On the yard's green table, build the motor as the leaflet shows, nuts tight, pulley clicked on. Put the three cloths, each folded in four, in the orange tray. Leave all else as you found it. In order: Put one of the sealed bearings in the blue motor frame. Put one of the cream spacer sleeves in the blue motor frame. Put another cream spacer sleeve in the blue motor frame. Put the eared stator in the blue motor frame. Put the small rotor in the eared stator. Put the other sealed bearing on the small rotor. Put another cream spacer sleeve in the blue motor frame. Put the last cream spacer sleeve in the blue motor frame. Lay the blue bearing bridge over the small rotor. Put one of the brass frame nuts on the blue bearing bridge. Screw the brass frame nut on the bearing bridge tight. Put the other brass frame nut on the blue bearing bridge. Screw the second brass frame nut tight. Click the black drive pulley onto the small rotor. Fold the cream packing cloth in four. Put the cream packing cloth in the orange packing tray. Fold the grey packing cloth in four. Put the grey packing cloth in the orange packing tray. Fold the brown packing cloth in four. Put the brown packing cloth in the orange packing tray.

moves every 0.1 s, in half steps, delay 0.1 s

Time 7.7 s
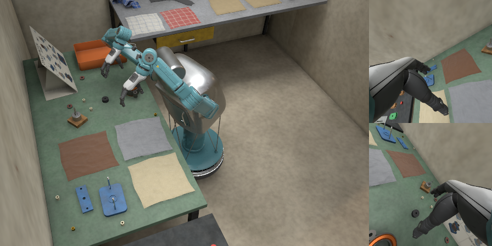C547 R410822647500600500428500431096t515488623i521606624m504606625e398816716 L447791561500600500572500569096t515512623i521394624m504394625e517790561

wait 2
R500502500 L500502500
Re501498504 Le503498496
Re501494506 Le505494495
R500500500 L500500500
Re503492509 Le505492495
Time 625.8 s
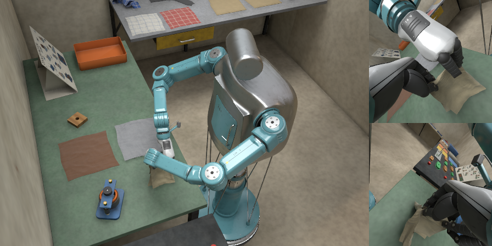C547 R492848510500600500524500403000t514533625i521548625m504549626e482794604 L474848506500600500524500403000t516463624i522449626m505451624e538787448

R496464501500498500500 L496462499
R493464503500494500500 L494462499500494500500
R491464505500486500500 L492464497500486500500
R487464508500480500500 L489466494500480500500
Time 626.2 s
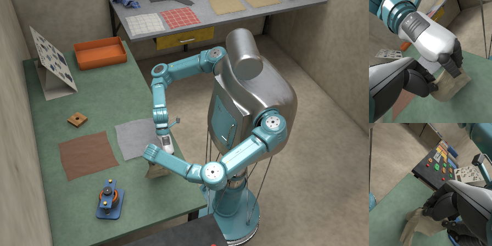C547 R491840511500600500527500404000t514533625i521548625m504549626e480790605 L473840506500600500527500404000t516463624i522449626m505451624e537783446

R481466507500478500500 L487468494500478500500
R476468508500478500500 L483468493500476500500
R474472508502476500500 L479470493500476500500e495474493
R470474507502476500500 L477472494500478500500
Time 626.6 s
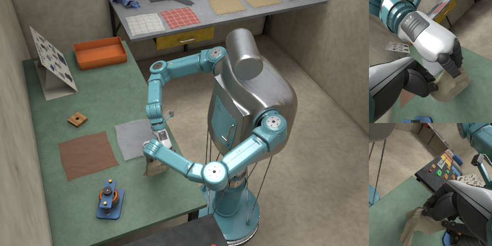C547 R487833512500600500542500409000t515533625i521548625m504549626e479786604 L470833504500600500543500410000t516463624i522449626m505451624e537779444

R468476507500478498500 L474476496500478500500
R466480509500478498500 L474478496500476500500
R464482508500476500500 L472480496500476500500
R462482508500476502500 L473480494500478500500m501515491
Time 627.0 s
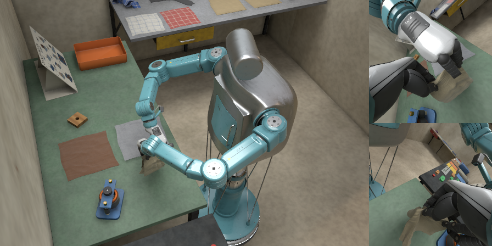C547 R480828514501600500557500418000t515533625i521548625m504549626e477783601 L464828503500600500557500418000t516463624i522449626m505451624e536775444

R462482508500478500500 L473482494500478500500
R464482508502478500500 L472482496500478500500
R468484507502480500500 L474484498500478502500t507452469i495536477
R471486505500484500500 L478486497500482502500
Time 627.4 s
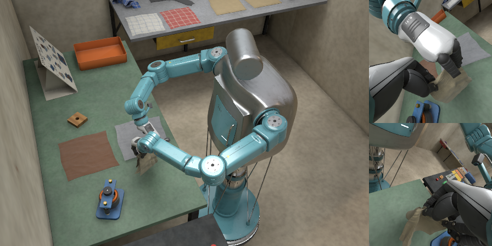C547 R473825515500600500569500427000t515533625i521548625m504549626e477781597 L459824502500600500568500427000t516463624i522449626m504451624e534773446

R475490504500486500500 L482488497500486500500
R479492503500488502500 L486490498500488500500
R488494502500490500500 L490494498500490500500
R491494503 L494496499500494500500
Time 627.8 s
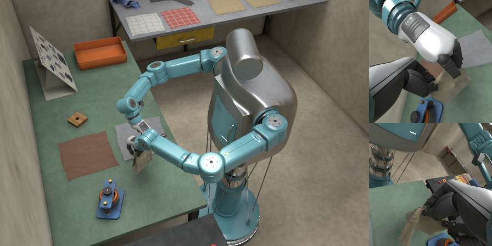C547 R468822516500600500576500435000t515533625i521548625m504548626e476779593 L455822502500600500576500435000t516463624i522449626m503451624e533771447

R496498501502498500500 L496498499m502515491
hold
hold
hold
